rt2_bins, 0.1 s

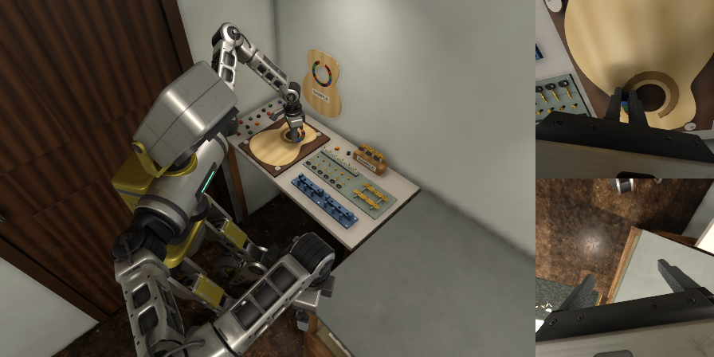R 428 -183 221, 0 0 -100, 0 100 0, 110. L 200 509 33, 4 -8 -100, -51 85 -9, 13. Base. Camera 476 -446 950, -26 60 -76, 95 31 -8

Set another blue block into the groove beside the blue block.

0 128 128 128 128 128 128 0 128 128 125 128 128 128 255 128 128 128
